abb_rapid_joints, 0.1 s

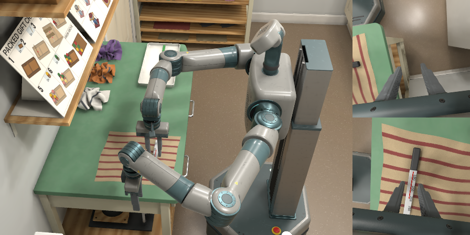R joints 95 -14 -85 75 -87 95 -1, 518 235 845, 0 1 -100, 100 0 0, 34. L joints 99 72 -83 99 95 -105 27, 539 520 892, 0 0 -100, 1 100 0, 50. Torso joints 523. Base. Camera 284 1427 2195, 8 -72 -69, -100 -10 -2
T_ROB_R: MoveAbsJ [94.5,-14.1,-84.7,74.8,-87.1,94.7,-1.0], vmax, fine, tool0;
T_ROB_R: g_MoveTo 34.5;
T_ROB_L: MoveAbsJ [98.6,72.0,-83.0,98.6,94.6,-104.6,26.9], vmax, fine, tool0;
T_ROB_L: g_MoveTo 50.1;
Set_torso [523.1];
Set_base [0.0,0.0,0.0];

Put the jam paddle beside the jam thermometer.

T_ROB_R: MoveAbsJ [96.4,-9.4,-83.1,80.7,-85.2,96.6,1.1], vmax, fine, tool0;
T_ROB_L: MoveAbsJ [98.6,71.9,-83.0,98.6,94.6,-104.6,27.0], vmax, fine, tool0;
Set_base [0.1,0.2,0.0];
